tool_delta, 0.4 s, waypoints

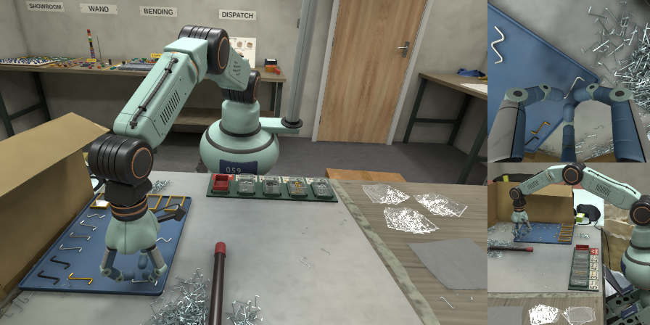R -186 463 411, 0 100 -2, 4 -2 -100, 18, tips 0 -17 132, 15 9 133, -15 8 133. Base. Camera 488, 2 45 89, 100 -4 0

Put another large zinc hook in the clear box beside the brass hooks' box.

R503503521496499501501t500500500i500500500m500500500
